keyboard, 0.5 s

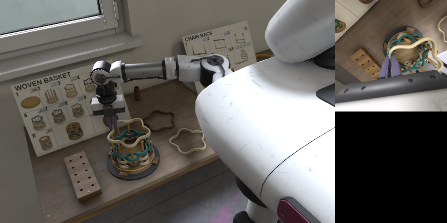R -234 660 818, 0 100 0, 99 0 13, 5. Base. Camera 813, -3 59 81, 100 5 0

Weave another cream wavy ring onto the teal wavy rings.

> f36 x5
